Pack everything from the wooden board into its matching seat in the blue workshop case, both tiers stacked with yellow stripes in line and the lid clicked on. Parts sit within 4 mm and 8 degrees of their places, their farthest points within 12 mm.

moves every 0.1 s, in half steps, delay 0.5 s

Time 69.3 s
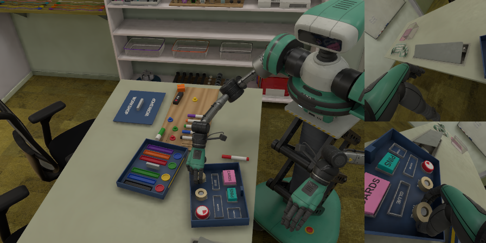C539 R501794513499600500476500403045t514515624i524575626m506576626r490543556l478542551e545750610 L578741420500600499578500562096t515512623i521394624m504394625r487393622l472396602e680708443

R500478500r501497504
R500458502t500504500i500497500m500496500r500499506l501498504
R500432508500508500500t500505500i500495500m500494500r500500505
R496416523500518500500t500505500
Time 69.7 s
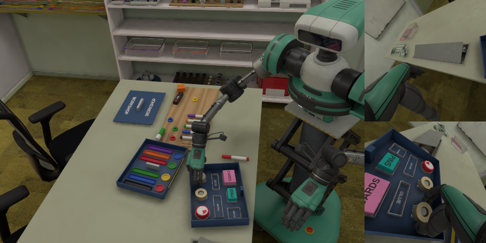C539 R501794513499600500476500403055t515511624i524581626m506581626r490541560l478541554e545750610 L578741420500600499578500562096t515512623i521394624m504394625r487393622l472396602e680708443

R488426555500526500500t500504500i500495500m500496500
R484452587500530500500i500498499m500498499
R482478605500532498500t500507499i500495499m500495499r500500498l501501499
R481492612502534498500t500500499i500499500m500499500r500500499l501500500
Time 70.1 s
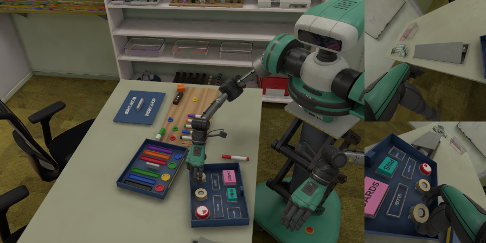C539 R501786513499600500474499403049t515514625i524579626m506578626r490540565l478539559e544748612 L578741420500600499578500562096t515512623i521394624m504394625r487393622l472396602e680708443

R479500612502534498500t500504499i500497500m500498499
R479500612502534500500t500498500i500501500m500502500r500500501l500500501
R479500612500534500500t500499501
R481500612500532500500e540452578
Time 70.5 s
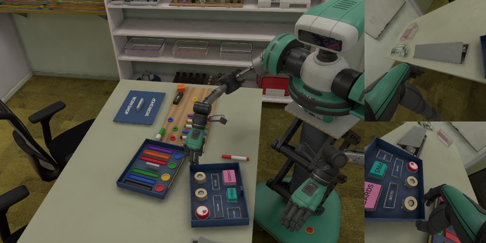C539 R498775532499600499452499412037t515521624i524573625m506573625r490540565l479539559e545743626 L578741420500600499578500562096t515512623i521394624m504394625r487393622l472396602e680708443

R481500612502532500500e549468564
R481500612502534500500e559490550
R481502612502534500500e565510538
R479502614502534500500
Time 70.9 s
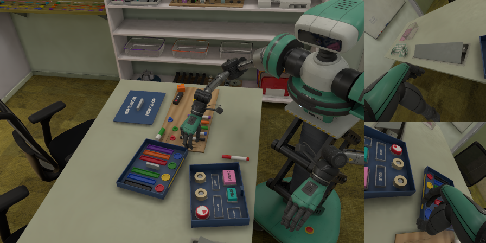C539 R494775552499600499435499424038t515520624i524573625m506574625r490540566l479539559e551735645 L578741420500600499578500562096t515512623i521394624m504394625r487393622l472396602e680708443

R480500616502534500500
R480500616502534500500
R480502616502534500500
R480502616502534500500
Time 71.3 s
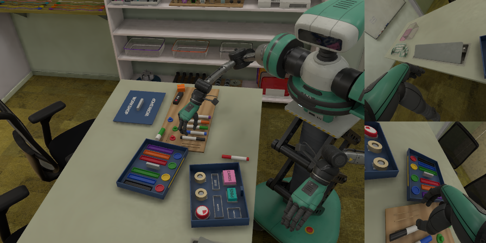C539 R490775574499600499419499442040t515519625i524574625m506574625r490540566l479539560e563732656 L578741420500600499578500562096t515512623i521394624m504394625r487393622l472396602e680708443

R481504614502534498500
R481504614502534498500e533506504
R481502612502534500500e525502503
R481500612502534500500e521502502
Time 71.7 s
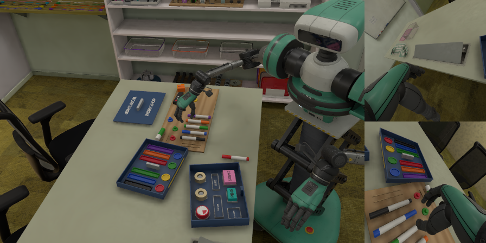C539 R486774598499600499407499462040t515519625i524574625m506574625r490540566l479539560e576736660 L578741420500600499578500562096t515512623i521394624m504394625r487393622l472396602e680708443

R483502613502534500500e516504501
R481500612500534500500e510502500
R481502612500534500500e504500501
R481500610502534500500
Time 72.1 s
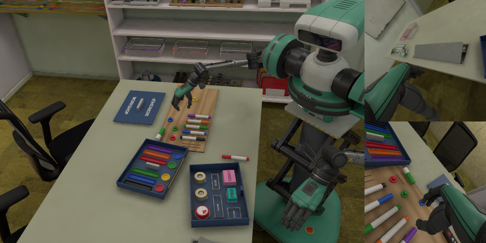C539 R482775624500600500401500489040t515519625i524574625m506574625r490540566l479539560e583738661 L578741420500600499578500562096t515512623i521394624m504394625r487393622l472396602e680708443

R482504605502532500500
R484508597502528502500
R489518569502522502500
R494524540502514500500
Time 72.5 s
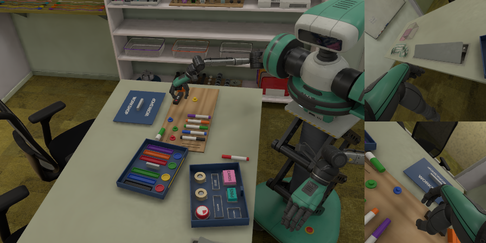C539 R478775644500600499401500510040t515519625i524574625m506574625r490540566l479539560e586738661 L578741420500600499578500562096t515512623i521394624m504394625r487393622l472396602e680708443

R497518515
hold
hold
hold
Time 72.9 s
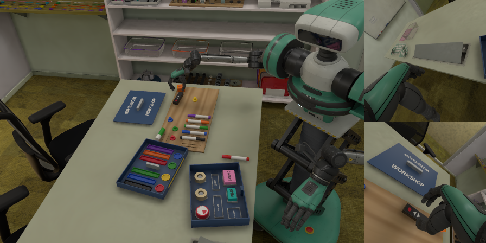C539 R475777664500600500405500530040t515519625i524574625m506574625r490540566l479539560e584738660 L578741420500600499578500562096t515512623i521394624m504394625r487393622l472396602e680708443

R500518498500500502500
R497538496
R497554496
R499556496t500504500i500498500m500498500
R502548498t500506500i500496500m500496500
